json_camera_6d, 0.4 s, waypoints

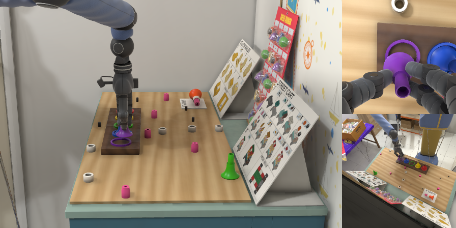R -159 27 1779, 0 94 34, -5 -34 94, 14, tips 0 -20 176, 15 18 178, -15 16 178. Base. Camera 695, 1 -95 -31
{"arm": {"position": [-0.159, 0.027, 1.779], "rotation": [-0.999, 0.013, -0.044, -0.046, -0.339, 0.940], "gripper": 0.014, "thumb": [0.000, -0.020, 0.176], "index": [0.015, 0.018, 0.178], "middle": [-0.015, 0.016, 0.178]}, "base": [0.000, 0.000, 0.000]}

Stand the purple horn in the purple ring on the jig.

{"arm": {"position": [-0.162, 0.028, 1.786], "rotation": [-0.999, 0.015, -0.044, -0.046, -0.344, 0.938], "gripper": 0.001, "thumb": [0.000, -0.009, 0.172], "index": [0.015, 0.012, 0.176], "middle": [-0.015, 0.009, 0.175]}, "base": [-0.001, 0.000, 0.000]}
